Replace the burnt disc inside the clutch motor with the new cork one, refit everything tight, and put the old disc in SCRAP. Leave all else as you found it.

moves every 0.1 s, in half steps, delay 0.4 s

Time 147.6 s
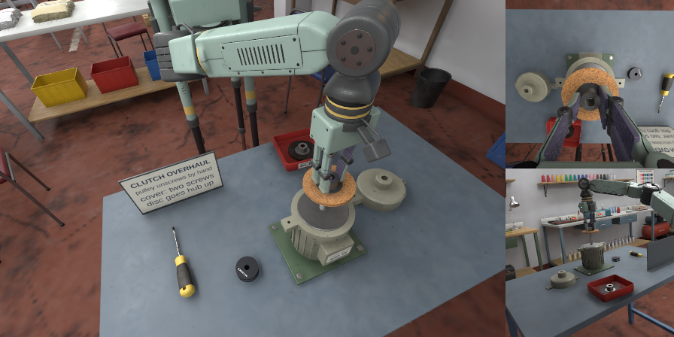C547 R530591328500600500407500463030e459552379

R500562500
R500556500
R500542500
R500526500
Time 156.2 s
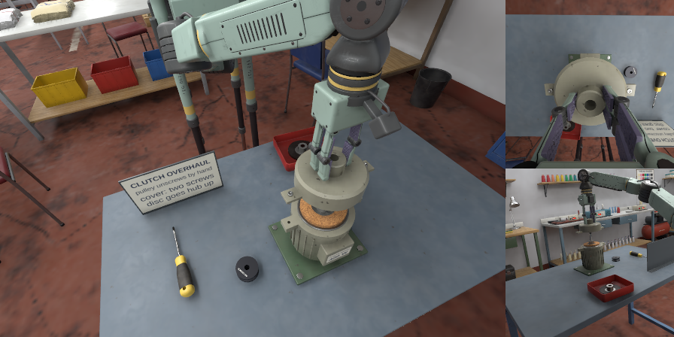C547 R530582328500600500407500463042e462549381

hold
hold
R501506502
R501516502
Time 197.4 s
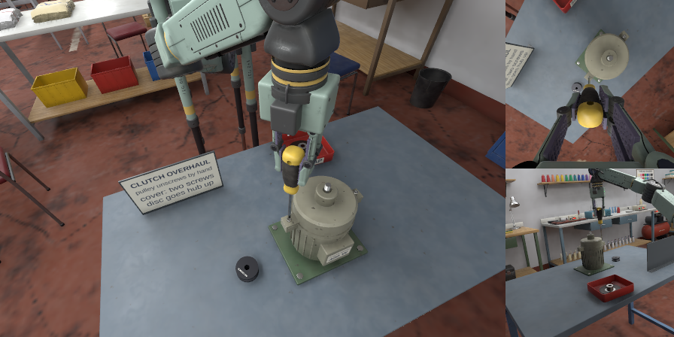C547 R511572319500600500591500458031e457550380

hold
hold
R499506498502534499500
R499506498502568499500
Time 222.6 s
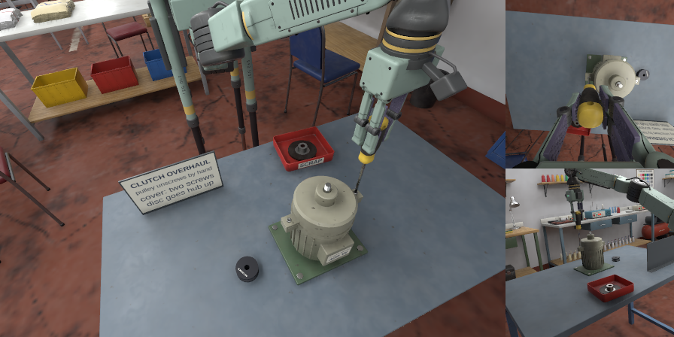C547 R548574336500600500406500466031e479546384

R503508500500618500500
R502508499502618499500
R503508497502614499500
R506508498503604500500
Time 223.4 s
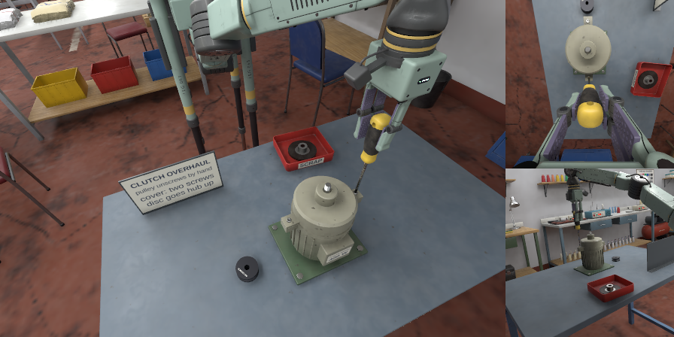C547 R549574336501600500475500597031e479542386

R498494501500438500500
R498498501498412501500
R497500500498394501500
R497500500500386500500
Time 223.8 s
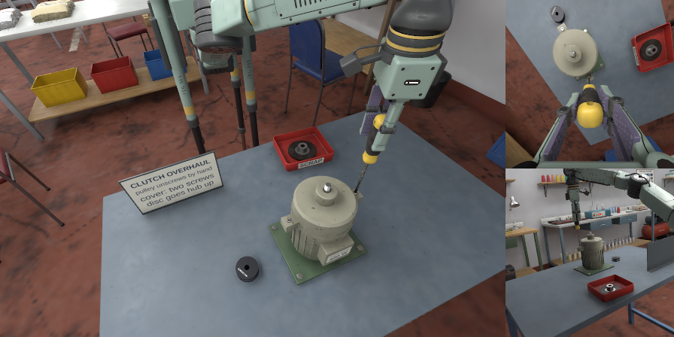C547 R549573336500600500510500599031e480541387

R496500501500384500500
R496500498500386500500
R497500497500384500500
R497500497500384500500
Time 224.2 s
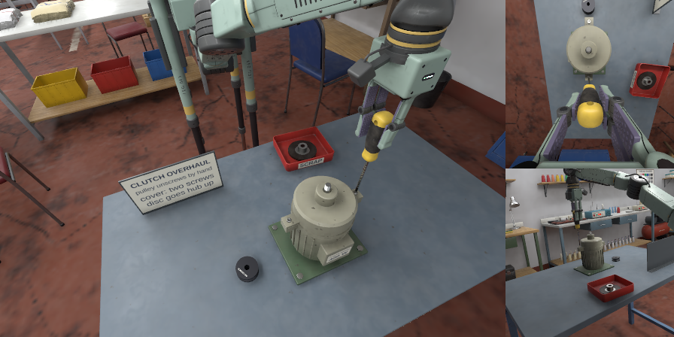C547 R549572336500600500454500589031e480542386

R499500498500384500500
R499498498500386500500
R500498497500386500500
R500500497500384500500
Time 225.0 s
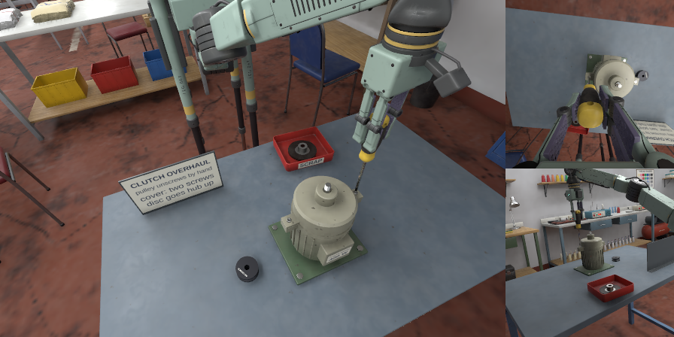C547 R548572335500600500416500445031e481546384

R503500500498384501500
R503502500498382501500
R503500500500384500500
R503500500500382500500
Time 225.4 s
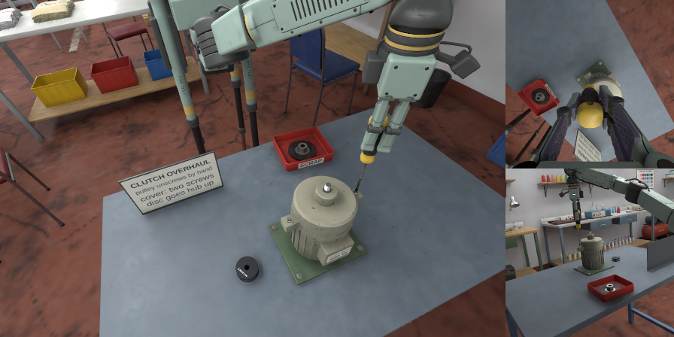C547 R548572335501600500484500401031e481547383

R504500502500384500500
R501500502498402501500
R501500502500420500500
R501506502500452500500
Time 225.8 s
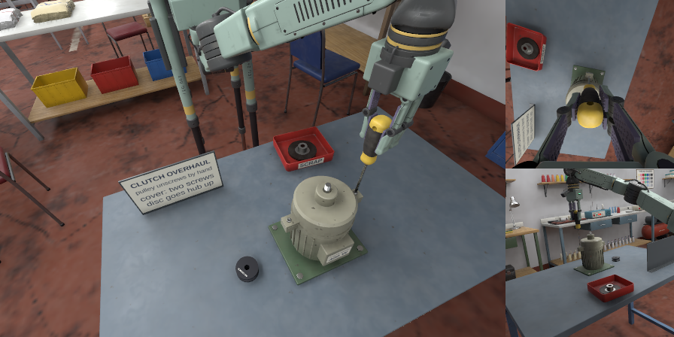C547 R549572334500600500561500421031e482549383

R500514500
R500512500500496500500
hold
hold
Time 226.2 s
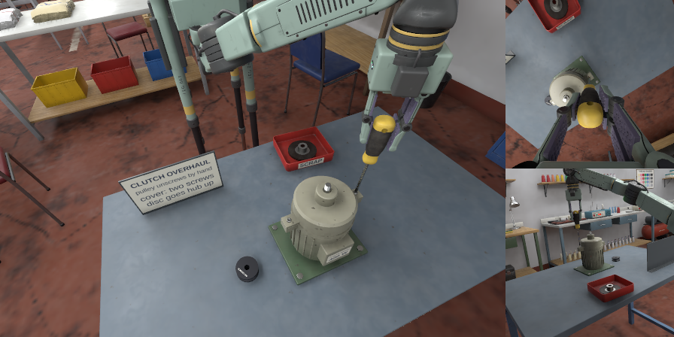C547 R550573335500600500598500481031e483549383

R500508497500534500500
R500508497500570500500
R499508496500598500500
R497508497500610500500
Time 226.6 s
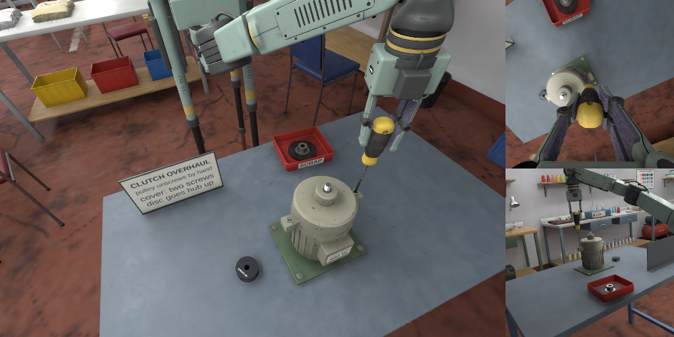C547 R549574335500600500600500490031e482550382

R497508497500618500500
R499508498500616500500
R499508498500618500500
R497508500500618500500
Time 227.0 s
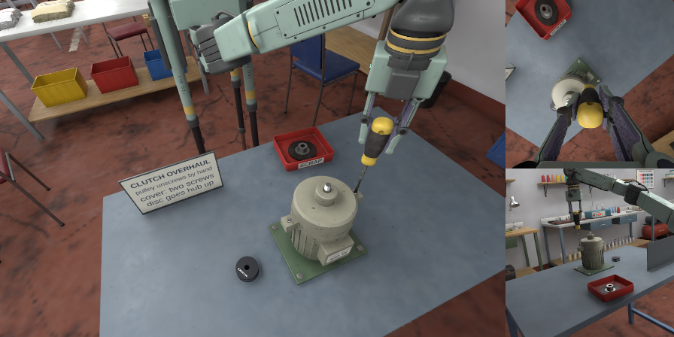C547 R549574335500600500588500452031e482550383

R497508500502618499500
R498508501502620499500
R498508501501618502500
R501508502501618502500
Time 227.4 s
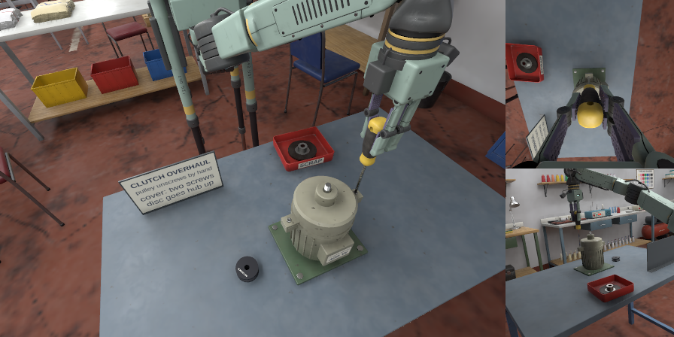C547 R549574335500600499523499403031e481548383

R501508502500616500500
R501508502502616499500
R501508502502620499500
R501508502500618500500
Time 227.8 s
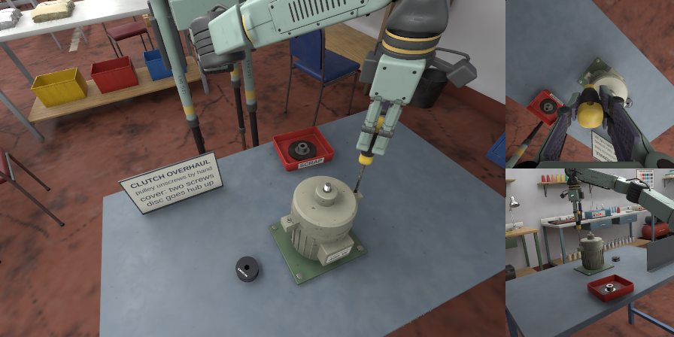C547 R548574335500600500443500418031e480547383

R504508502501618502500
R503508500503616500500
R503508500502618499500
R503508500500618500500
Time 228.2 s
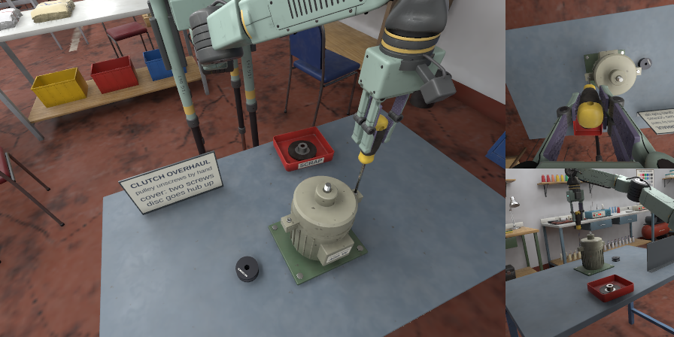C547 R548574336501600500401501486031e479545384

R504508499501616502500
R506508498501616502500
R504508499500604500500
R502506499500588500500e499500498
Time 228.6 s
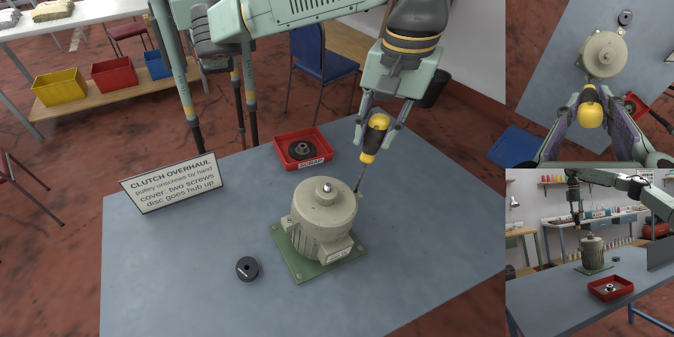C547 R548574336501600500424501565031e479543385

R500498497502546499500
R500492497502506499500
R500490500500468500500
R498492501498438501500
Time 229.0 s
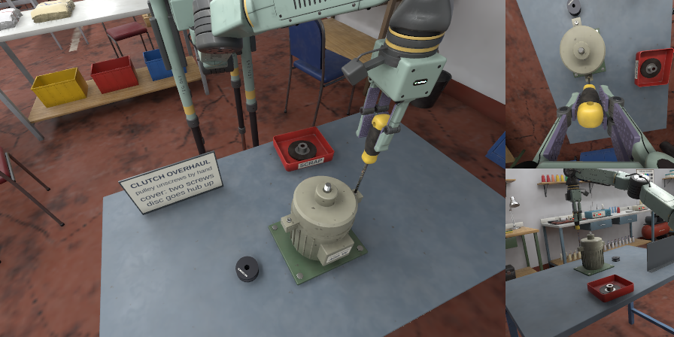C547 R549574336500600499492501600031e480541387

R498498501500410500500
R497502500500394500500
R496502501500388500500
R496500501500384500500
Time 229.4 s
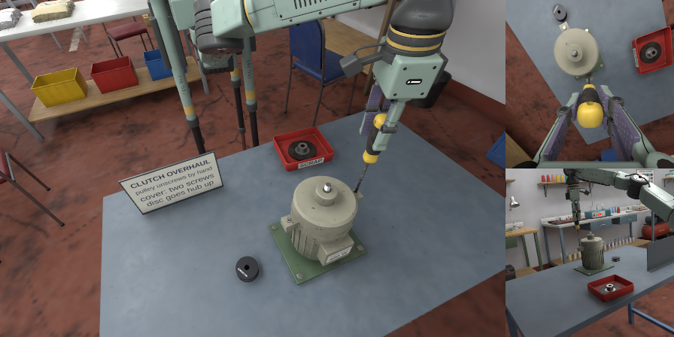C547 R549573336500600500503500600031e480542386

R497498500500386500500
R497500497500382500500
R497500497500382500500
R499500498500384500500
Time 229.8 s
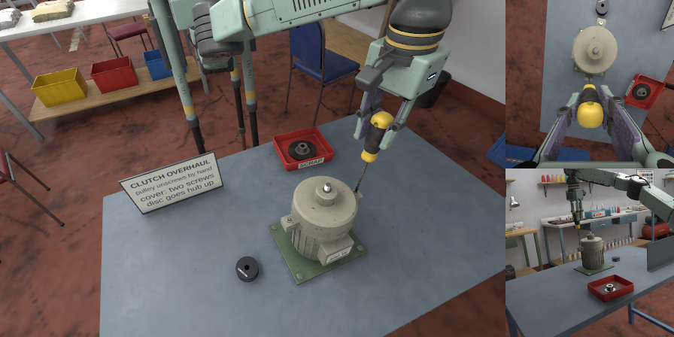C547 R549573336500600500436500577031e480543385

R500498497499386498500
R500500497499384498500
R500500497498384501500
R500500497498384501500
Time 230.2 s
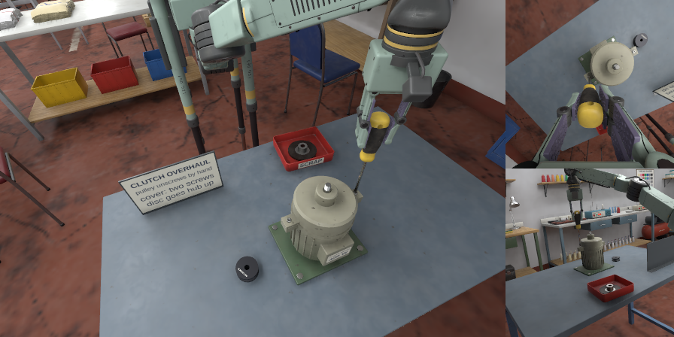C547 R548573336500600500400500505031e480545384

R503500497500384500500
R503500497500384500500
R503500497500384500500
R502500499500384500500
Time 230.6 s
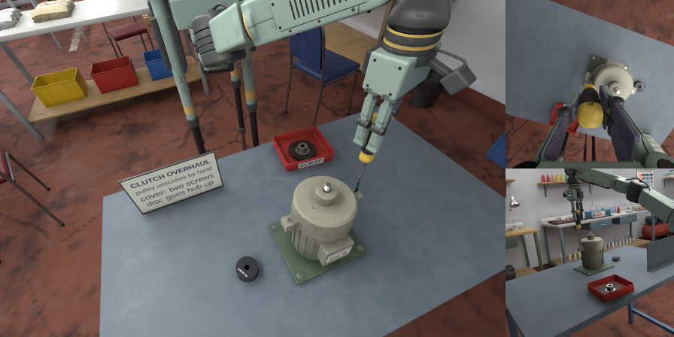C547 R548573335500600500429500430031e480547384

R503500500500386500500
R503498500498384501500
R504498502498382501500
R503500500500386500500
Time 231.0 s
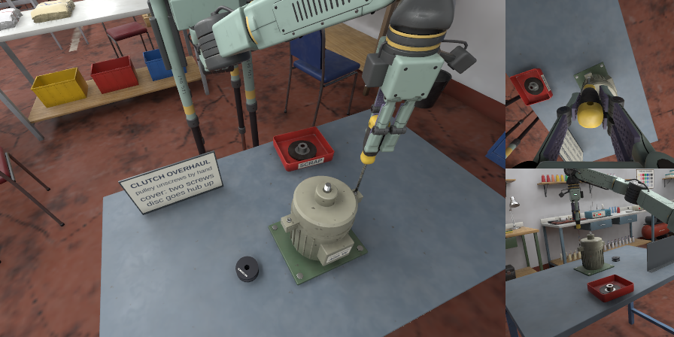C547 R549573335500600500505500400031e482548383

R501500502500400500500
R501502502500420500500
R501508502500454500500
R500514500500482500500
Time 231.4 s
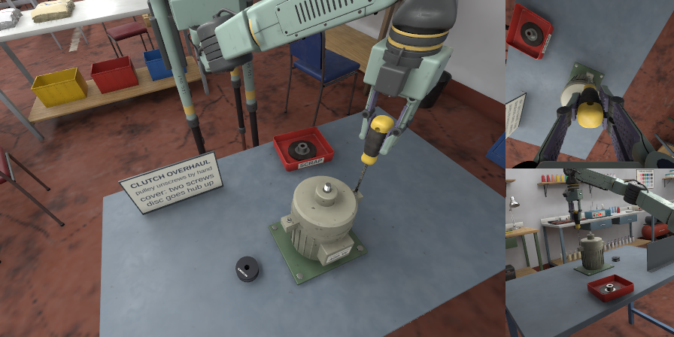C547 R549573335500600500577500437031e483549383

R500512500
hold
hold
hold
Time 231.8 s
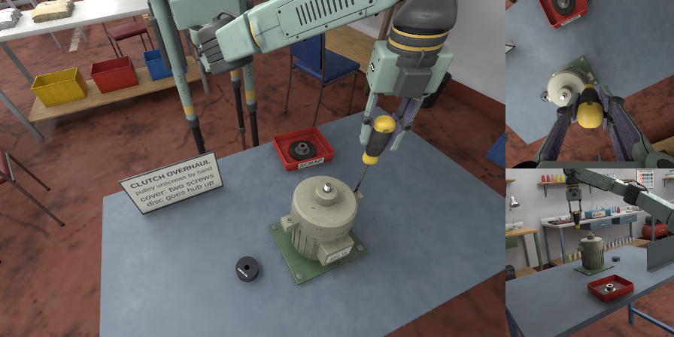C547 R550573335500600500599500488031e483550382

R500508497500534500500
R500508497502568499500
R499508496502596499500
R499508498500610500500
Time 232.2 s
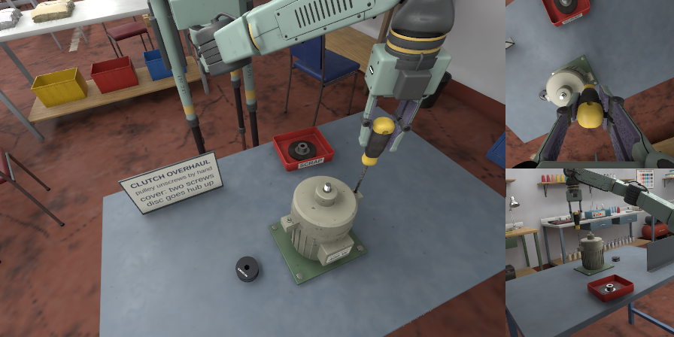C547 R550574335500600499599500490031e482550382

R499508498500618500500
R499508498500620500500
R497508497502618499500
R497508500502620499500
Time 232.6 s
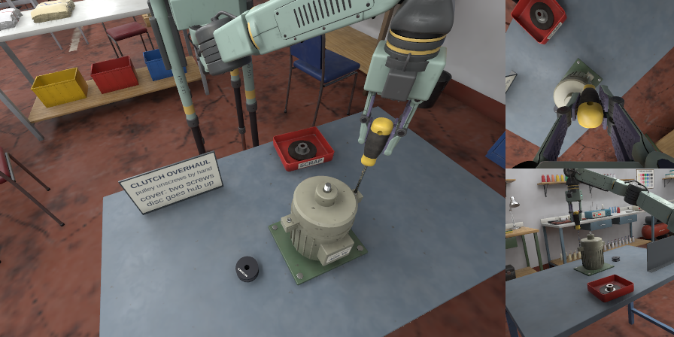C547 R549574335500600500583500444031e482550382

R498508501500618500500
R498508501501618502500
R498508501502620499500
R498508501502618499500
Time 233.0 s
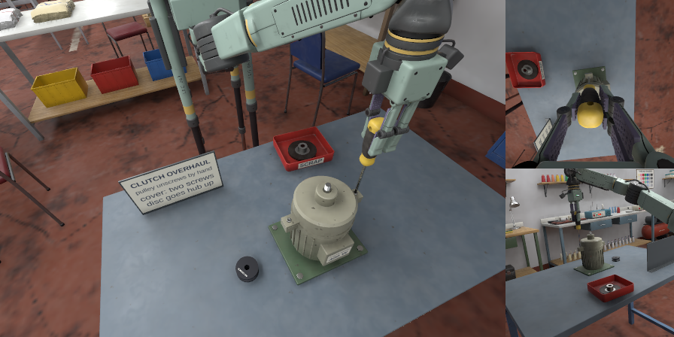C547 R549574335500600500513500401031e481549383

R501508502502620499500
R501508502501618502500
R503508503501616502500
R501508502500618500500
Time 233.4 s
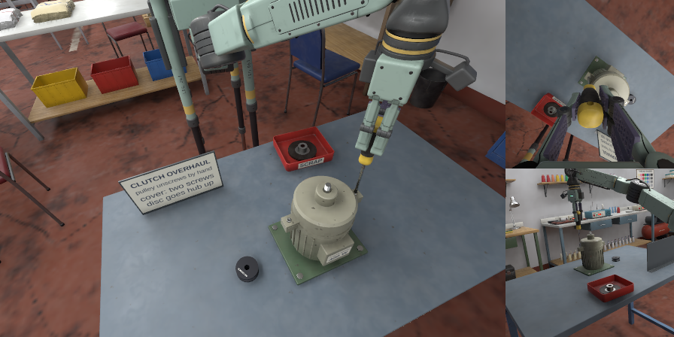C547 R548574335501600499436500423031e479547383

R503508500502620499500
R503508500502618499500
R506508501501620502500
R506508501501620502500
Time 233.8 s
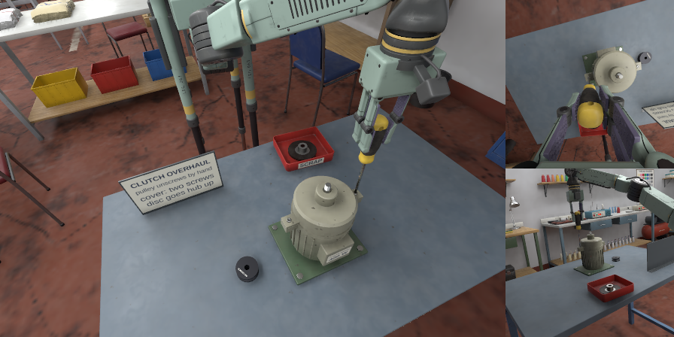C547 R548574336500600499400500497031e479545384

R504508499502620499500
R503508500502616499500
R503508497502606499500
R504506499501584502500
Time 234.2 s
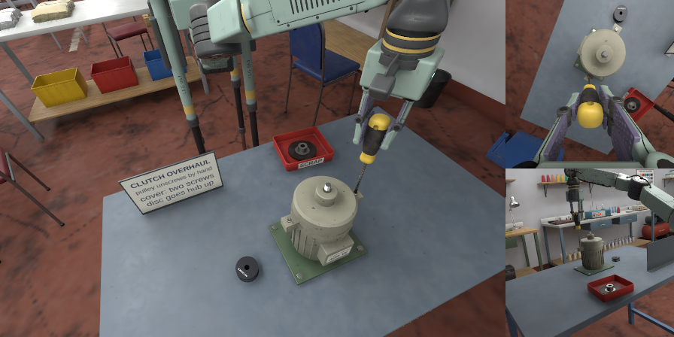C547 R549574336500600500430500572031e479543385

R502498499501548502500
R500492500500508500500
R498490501500468500500
R498492501500438500500
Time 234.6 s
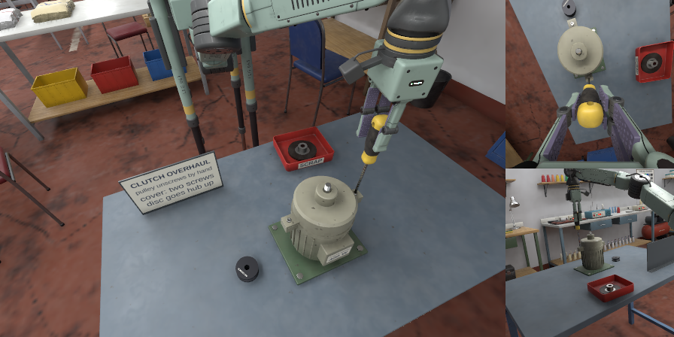C547 R549574336501600500499500600031e479541386

R498498501500410500500
R497500500500394500500
R496500498500386500500
R496500498500384500500
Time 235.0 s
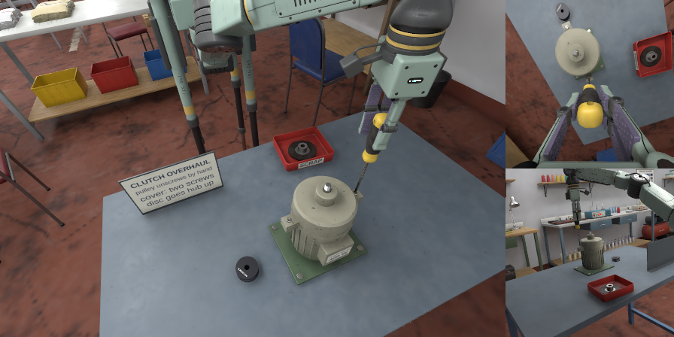C547 R549573336500600500497500600031e480541387

R499500498500386500500
R499500498500384500500
R499500498500382500500
R497502497500384500500
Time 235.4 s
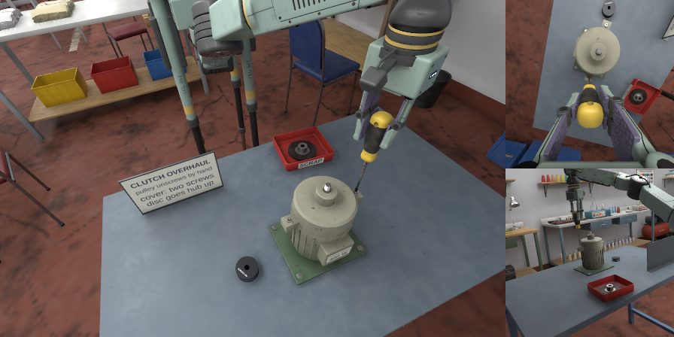C547 R549573336500600500429500570031e480542386

R497500497499384498500
R500500497499382498500
R500498497500382500500
R503500497498384501500
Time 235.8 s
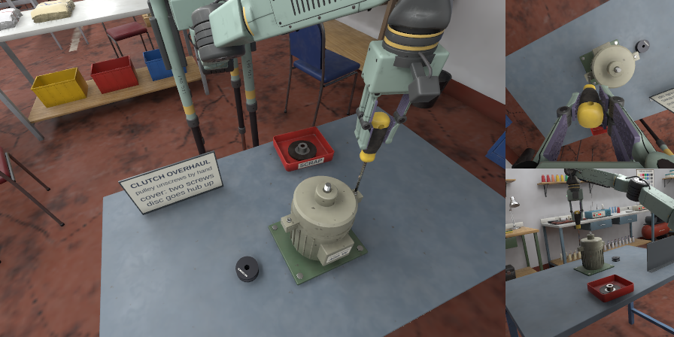C547 R548573336500600500400500495031e480545385

R503500497498382501500
R502500499500382500500
R502500499500382500500
R504500499500384500500
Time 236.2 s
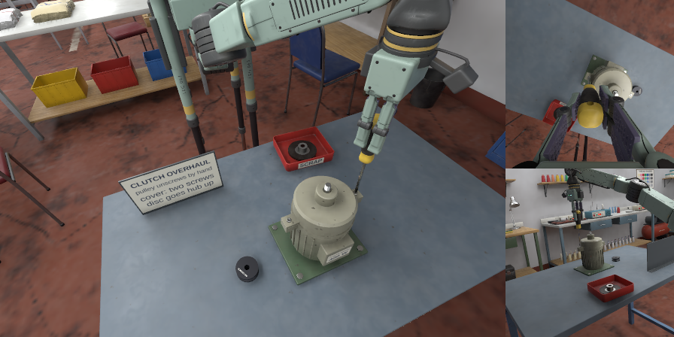C547 R548573335500600500437501423031e480546384

R504500499500384500500
R503500500500384500500
R501500502498384501500
R503498503498388501500
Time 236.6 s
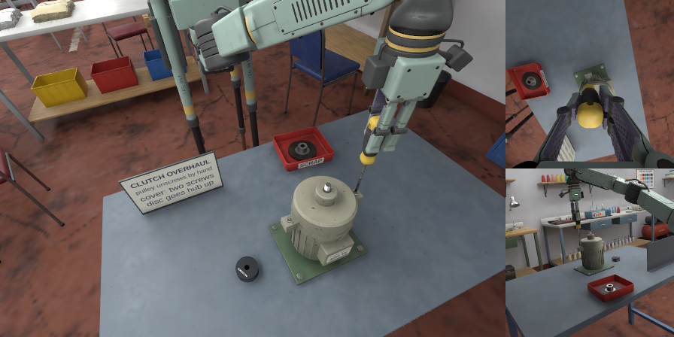C547 R549573334500600500515500401031e481548383

R503498503500400500500
R501500502500420500500
R500508500500454500500
R500514500
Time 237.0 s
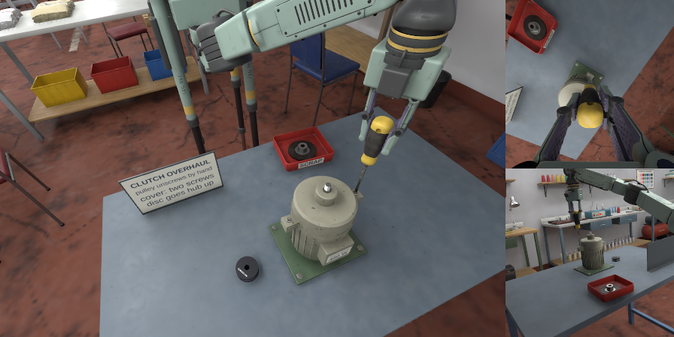C547 R549573335500600500583500445031e482549383

R500512500
hold
hold
R500508497502532499500
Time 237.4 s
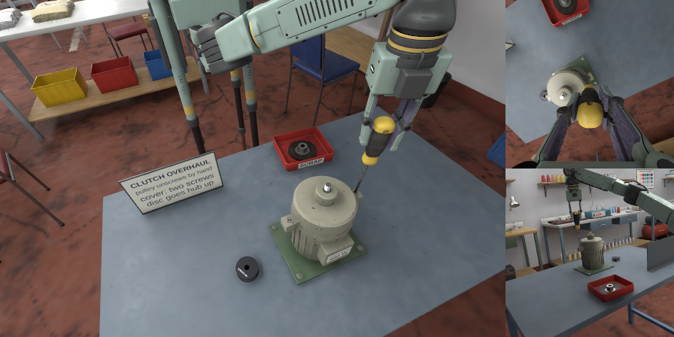C547 R550574335500600500599500489031e482550382

R500508497502568499500
R500508497500598500500
R499508498501610502500
R499508498500616500500
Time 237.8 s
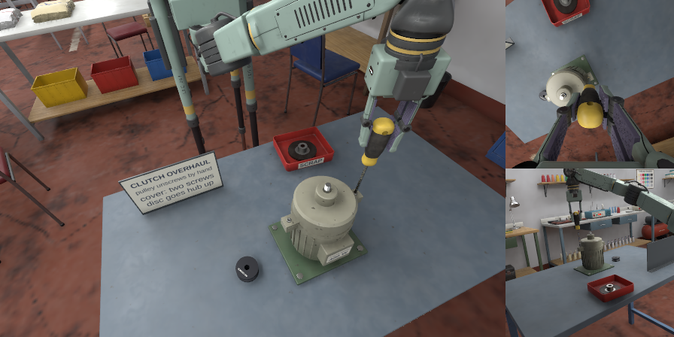C547 R549574335500600499599500488031e482550382

R497508500502618499500
R497508500502618499500
R499508498503620500500
R499508498503618500500
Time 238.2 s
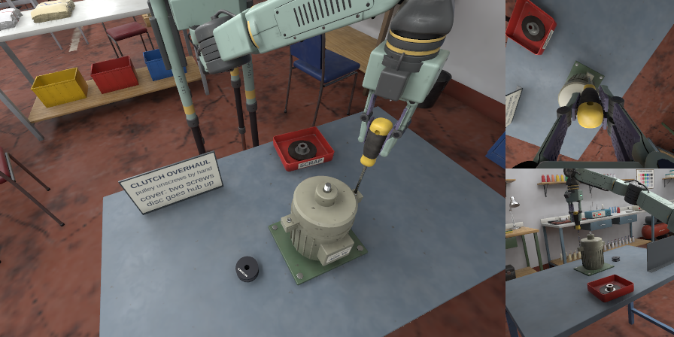C547 R549574335500600500569500427031e482549382

R498508501500618500500
R500508503500616500500
R500508503500618500500
R501508502501620502500
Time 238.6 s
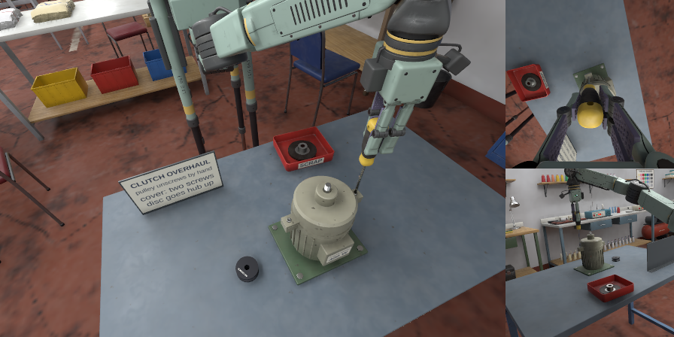C547 R548574335500600500492500400031e480548383

R501508502502620499500
R501508502502618499500
R501508502500618500500
R503508500501618502500
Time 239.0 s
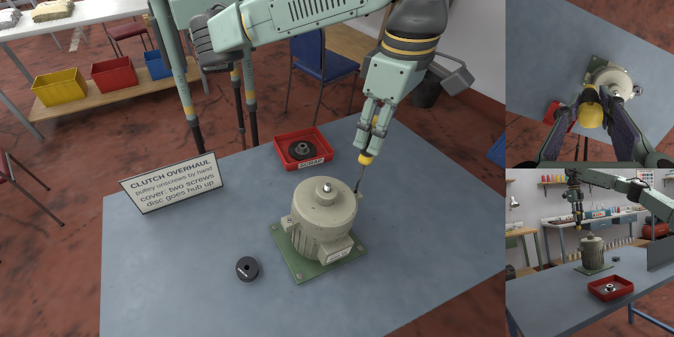C547 R548574335500600499421500439031e479547383

R503508500503618500500
R503508500500620500500
R503508500500620500500
R504508499501618502500
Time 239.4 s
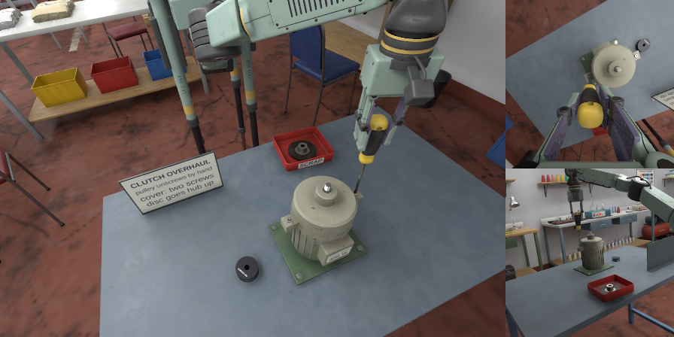C547 R548574336500600499401500517031e478545384

R504508499503618500500
R503508497500604500500
R503506497500586500500
R502498499
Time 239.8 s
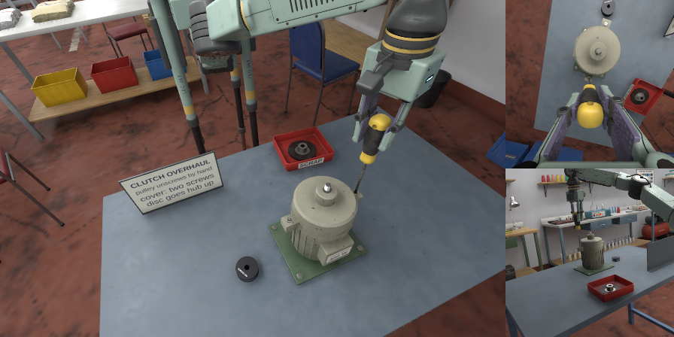C547 R549574336501600500447501585031e478542385

R502492499500506500500
R500490500500468500500
R498494501500438500500
R498500501500410500500
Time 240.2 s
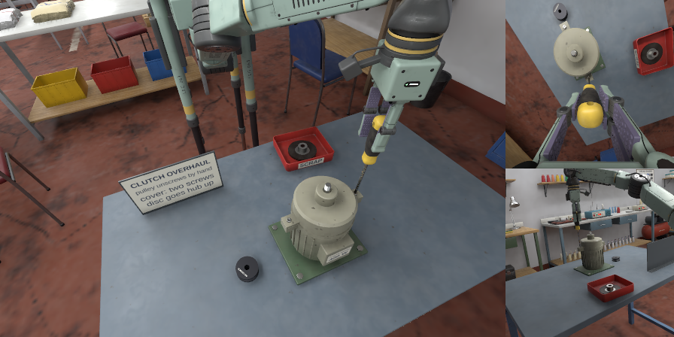C547 R549574336500600500511500599031e479541387

R497500500500394500500
R496498501500384500500
R496500498500386500500
R496500498500384500500
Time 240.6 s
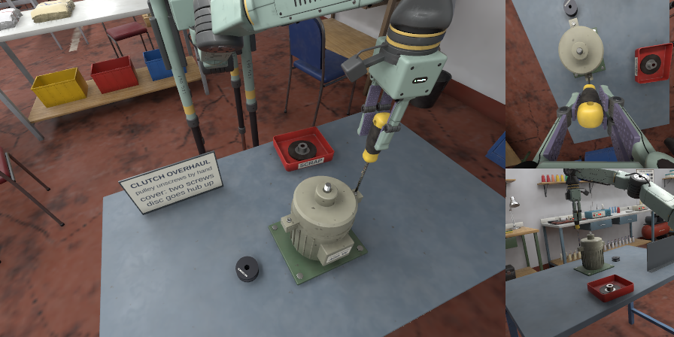C547 R549573336500600500482500598031e480541387

R499500498498384501500
R499500498497384500500
R499500498500384500500
R497500497500384500500
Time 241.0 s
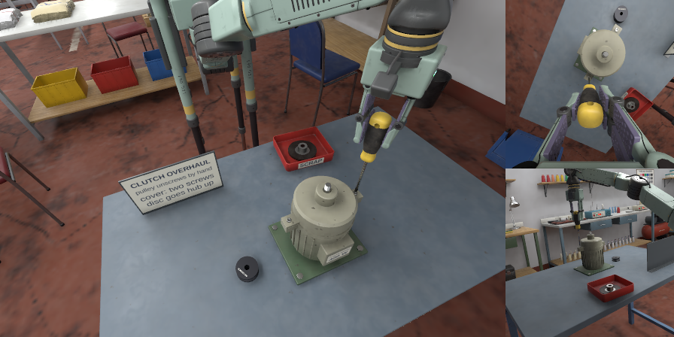C547 R549573336500600500416500554031e480543385

R500500497500382500500
R500500497500384500500
R502500496500382500500
R503500497500386500500
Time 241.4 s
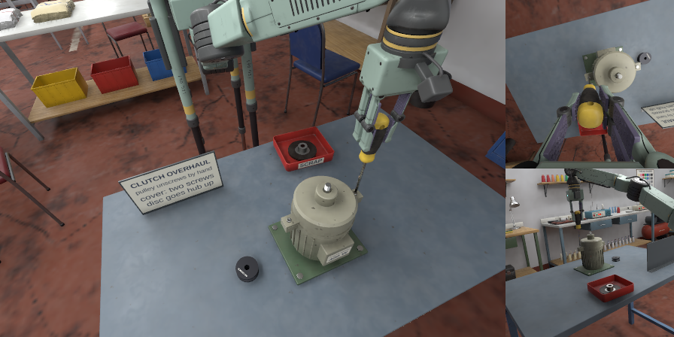C547 R548573336500600500403500474031e479545384

R502498499498384501500
R502498499498382501500
R502500499500382500500
R504500499500384500500
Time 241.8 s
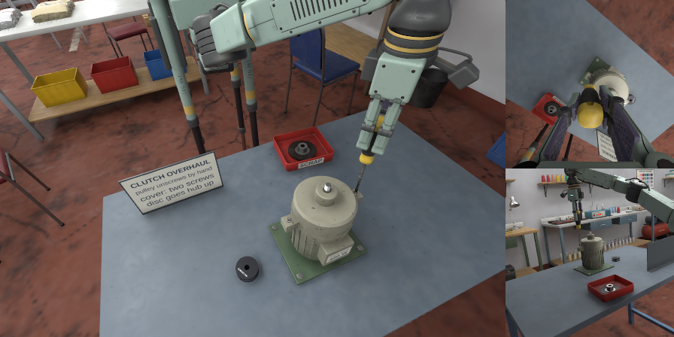C547 R548573335500600500454500411031e480547384

R503500500500386500500
R504500502500382500500
R504500502500386500500
R501500502500402500500
